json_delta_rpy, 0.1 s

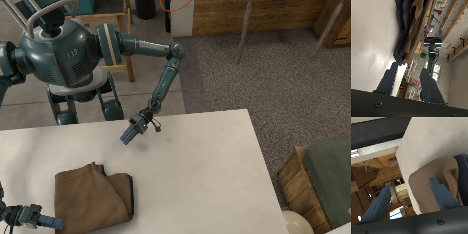R 692 -102 114, 39 87 -32, -14 -29 -95, 70. L 397 178 79, 55 -81 -20, 12 -16 98, 40. Base. Camera 1024 226 1086, -55 17 -82, 29 96 0

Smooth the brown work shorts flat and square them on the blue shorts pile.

{"right": {"position": {"x": -4.8, "y": 0.2, "z": 6.5}, "rotation": {"roll": 0.4, "pitch": -0.1, "yaw": 0.0}}}
